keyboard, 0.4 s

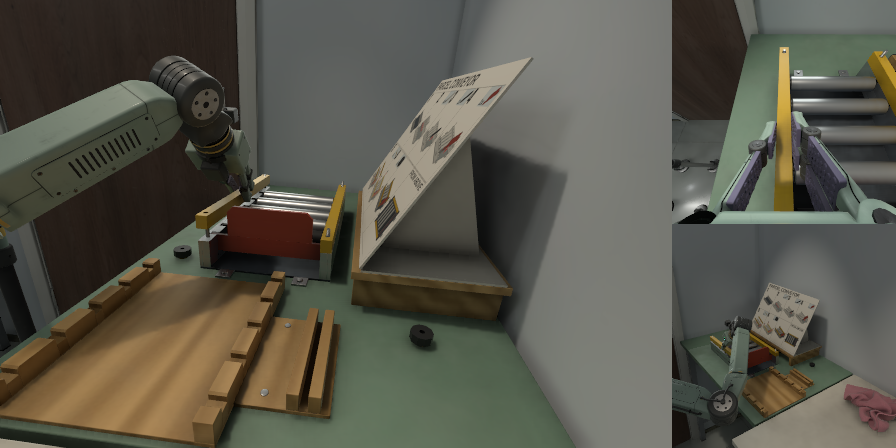R -179 179 634, 6 71 71, 100 0 -9, 17. Base. Camera 268, 3 36 93, 100 -7 0

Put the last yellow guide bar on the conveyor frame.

> f9 x10
